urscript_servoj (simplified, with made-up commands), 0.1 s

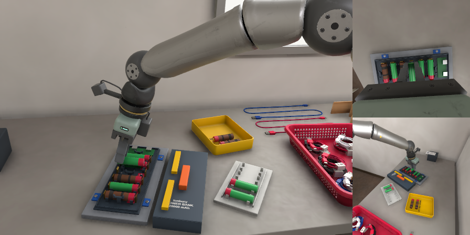R joints 37 53 -4 65 11 48 -27, 612 -434 890, 25 -8 -96, -31 -95 0, 16. Torso joints 489. Camera 604 216 1301, -17 -89 -43, -98 17 3
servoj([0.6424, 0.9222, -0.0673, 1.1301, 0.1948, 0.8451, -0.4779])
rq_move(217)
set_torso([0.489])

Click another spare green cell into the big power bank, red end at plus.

servoj([0.6429, 0.9276, -0.0666, 1.1286, 0.1947, 0.8427, -0.4801])
rq_move(254)
